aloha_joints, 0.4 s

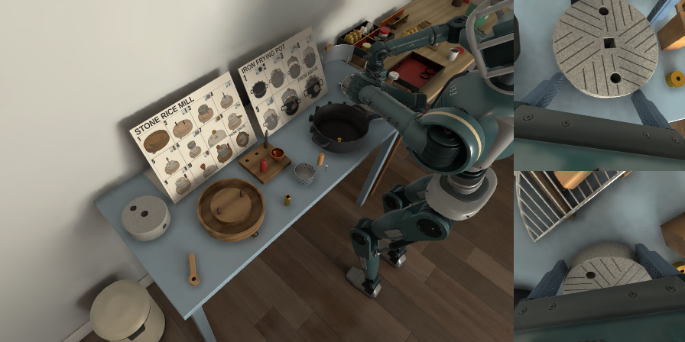R joints 84 39 -102 93 -92 75 -105, 470 -180 35, -6 2 -100, -35 -94 0, 110. L joints 86 -11 -119 105 -140 75 113, 352 -136 27, 57 -21 -79, -35 -94 0, 110. Torso joints 431. Base. Camera -39 1002 1032, 43 -42 -80, -69 -72 1
[1.502, -0.199, -2.072, 1.827, -2.448, 1.312, 1.973, 1.00, 1.460, 0.689, -1.776, 1.625, -1.611, 1.314, -1.837, 1.00, 0.431, 0.000, 0.000, 0.000]

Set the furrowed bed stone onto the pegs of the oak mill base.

[1.525, -0.191, -2.055, 1.824, -2.455, 1.308, 1.956, 1.00, 1.478, 0.700, -1.763, 1.663, -1.567, 1.349, -1.830, 1.00, 0.431, 0.000, 0.000, 0.000]
